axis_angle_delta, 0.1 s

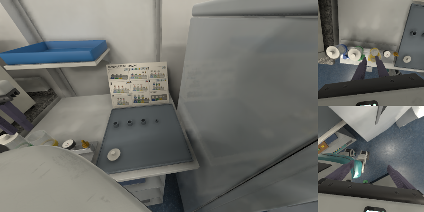R 161 -243 1179, 0 0 -100, 0 -100 0, 128. L 87 588 1070, -2 -1 -100, 82 -57 -1, 33. Base. Head 31 40. Camera 143 44 1373, 65 40 -64, 52 -85 0

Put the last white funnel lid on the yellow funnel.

right position: 0.0 0.0 0.0
left position: 3.5 -4.1 -0.7; rotation: -0.36 0.09 -0.93 3.8
base: 0.0 0.0 0.0
